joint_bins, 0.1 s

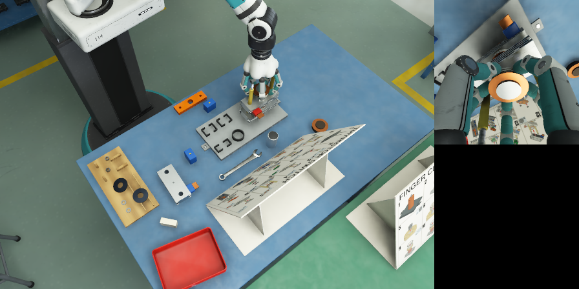R joints -26 39 95 -6 40 36, 605 251 134, 12 -1 -99, 99 -10 13, 46, tips 0 -26 146, 27 -9 146, 20 27 146, -20 28 146, -28 -9 146. Torso joints 723. Base. Camera 1035 -326 1025, -36 33 -87, 67 74 0

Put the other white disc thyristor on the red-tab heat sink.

128 129 128 128 127 128 51 128 128 128 129 129 128 128 128 128 128 128 128 128 128 128 128 128 128 128
